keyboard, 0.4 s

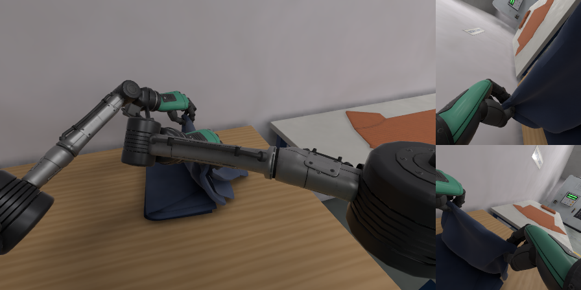R -47 313 412, 1 92 40, 79 -25 55, 2, tips 14 43 122, 21 60 126, 4 60 125, -13 54 122, -28 56 109. L -119 312 631, 12 86 49, -89 32 -33, 4, tips 18 -41 122, 22 -60 126, 4 -59 125, -13 -53 122, -27 -54 109. Base. Head 14 24. Camera 478, -2 55 84, 100 4 0

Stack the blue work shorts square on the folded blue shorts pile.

R> a2 f6 s1 x2 L> a2 f5 x4
